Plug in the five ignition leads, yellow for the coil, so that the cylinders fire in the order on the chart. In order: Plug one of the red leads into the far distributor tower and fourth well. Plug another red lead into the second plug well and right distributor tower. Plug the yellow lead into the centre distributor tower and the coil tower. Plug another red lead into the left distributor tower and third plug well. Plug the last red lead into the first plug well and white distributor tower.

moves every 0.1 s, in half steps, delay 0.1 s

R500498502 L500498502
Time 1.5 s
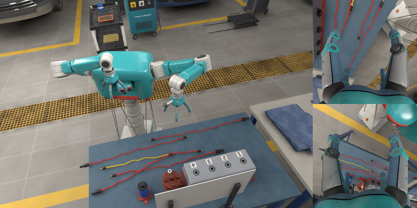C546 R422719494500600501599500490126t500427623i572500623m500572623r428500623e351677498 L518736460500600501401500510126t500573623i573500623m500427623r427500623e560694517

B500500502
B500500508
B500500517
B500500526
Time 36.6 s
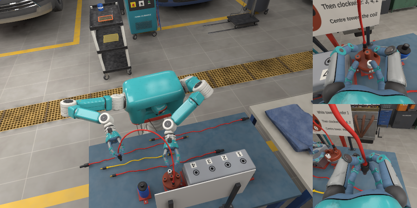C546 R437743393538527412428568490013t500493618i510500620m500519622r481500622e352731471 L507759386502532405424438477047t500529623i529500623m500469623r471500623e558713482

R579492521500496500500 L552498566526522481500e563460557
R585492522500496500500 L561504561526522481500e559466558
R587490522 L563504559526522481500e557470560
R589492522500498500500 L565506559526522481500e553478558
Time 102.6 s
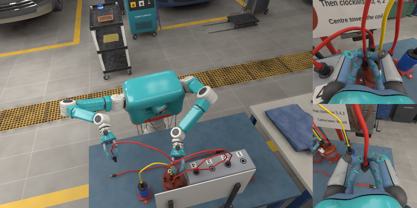C546 R430744392536538415423563496014t500492619i510500620m500520623r481500622e349733473 L514764376495524403426434488011t500509620i510500620m500485623r486500622e563724477

Lt500476482i467500470m500540465r538500467
Lt500486490i478500483m500529479r527500480
Lt500504500i500500498m500506495r505500496
Lt500515503i514500502m500491500r491500501
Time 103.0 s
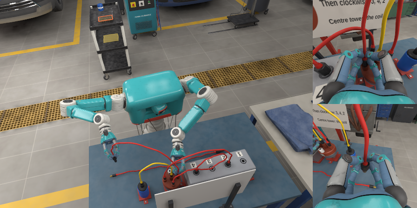C546 R430744392536538415423563496014t500492619i510500620m500520623r481500622e349733473 L514764376495524403426434488011t500509620i510500620m500485623r485500622e563724477

L500498500t500517503i516500503m500490500r490500501
Lt500516503i516500503m500490501r490500501
Lt500505501i508500502m500494501
Li502500500m500498500r498500500
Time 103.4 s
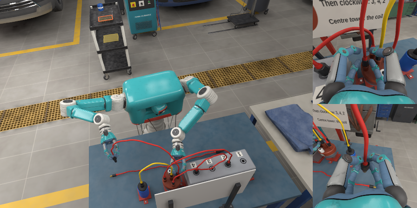C546 R430744392536538415423563496014t500492619i510500620m500520623r481500622e349733473 L514764376495524403426433487036t500525623i524500623m500477623r476500623e563724477

L500498504t500498500i498500500m500499500r501500500
R504496502 L501496512t500498500i498500500
R508496503 L501494526t500503500i503500500m500494501r497500500
R513494507500498500500 L503490544502502498500m500493501e518474520
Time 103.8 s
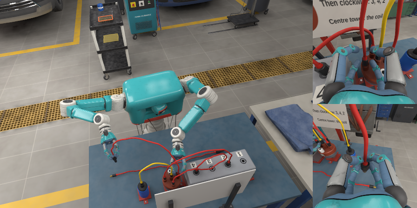C546 R431744392536538415423563496014t500492619i510500620m500520623r481500622e349733473 L514764377495524403426434487037t500525623i525500623m500476623r475500623e564723477

R519494508 L503482562506506495500m500493500e524458531
R525492509500498500500 L507476578509508493500m500497500e529446545
R533492510500498500500 L512474585513510488500m500501500
R542494511500498500500 L519478580518514486500
